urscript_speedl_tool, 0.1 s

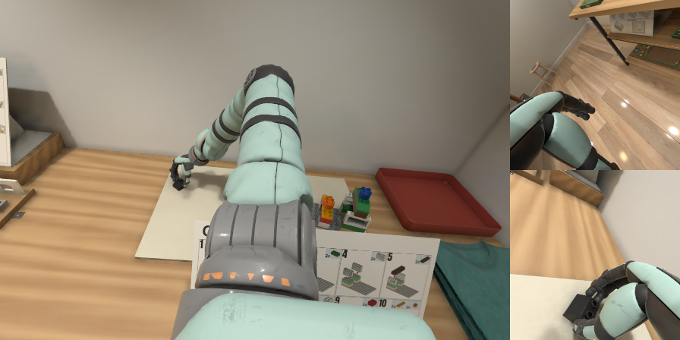R -180 563 612, -13 98 -16, -77 0 64, 29, tips 13 17 104, 20 60 105, 5 59 106. L -271 536 -213, 9 100 -1, 99 -9 -11, 81, tips 13 10 103, 18 -89 104, 3 -89 105. Base. Head -84 38. Camera 1393, 7 62 78, 99 -11 0

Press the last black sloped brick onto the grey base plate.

speedl(in_tool([0.004, -0.030, -0.096, -0.01, 0.00, 0.08]), a=5) # right
rq_move(209) # right
set_thumb([0.000, 0.000, 0.000]) # right
set_index([0.000, 0.000, 0.000]) # right
set_middle([0.000, 0.000, 0.000]) # right
speedl(in_tool([0.000, 0.000, 0.000, 0.00, 0.00, 0.00]), a=5) # left
rq_move(0) # left
set_thumb([0.000, 0.000, 0.000]) # left
set_index([0.000, 0.000, 0.000]) # left
set_middle([0.000, 0.000, 0.000]) # left
set_base([0.000, 0.000, 0.00])
set_head([0.00, 0.00])
